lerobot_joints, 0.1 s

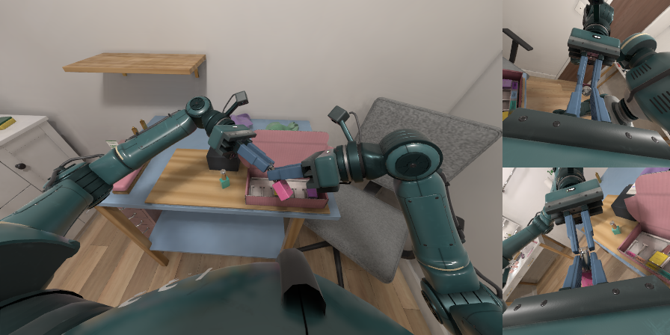R joints 35 21 -28 129 74 -81 16, 366 16 247, 11 86 -49, 83 -35 -44, 17. L joints 56 39 -52 98 137 -78 -43, 381 42 255, -47 -85 -25, -84 34 43, 17. Torso joints 381. Base. Camera 109 17 512, 70 15 -70, 20 -98 0
{"right_j1.pos": 35.2, "right_j2.pos": 21.5, "right_j3.pos": -27.9, "right_j4.pos": 128.5, "right_j5.pos": 74.4, "right_j6.pos": -81.4, "right_j7.pos": 16.3, "right_grip.pos": 15, "left_j1.pos": 56.0, "left_j2.pos": 39.4, "left_j3.pos": -51.6, "left_j4.pos": 97.8, "left_j5.pos": 136.6, "left_j6.pos": -78.4, "left_j7.pos": -42.8, "left_grip.pos": 15, "t1.pos": 380.7, "forward.pos": 0.0, "left.pos": 0.0, "turn_left.pos": 0.0}

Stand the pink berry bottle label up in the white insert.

{"right_j1.pos": 35.2, "right_j2.pos": 21.5, "right_j3.pos": -27.8, "right_j4.pos": 128.5, "right_j5.pos": 74.3, "right_j6.pos": -81.4, "right_j7.pos": 16.3, "right_grip.pos": 8, "left_j1.pos": 56.0, "left_j2.pos": 39.4, "left_j3.pos": -51.6, "left_j4.pos": 97.8, "left_j5.pos": 136.6, "left_j6.pos": -78.4, "left_j7.pos": -42.8, "left_grip.pos": 27, "t1.pos": 380.7, "forward.pos": 0.0, "left.pos": -0.2, "turn_left.pos": 0.0}
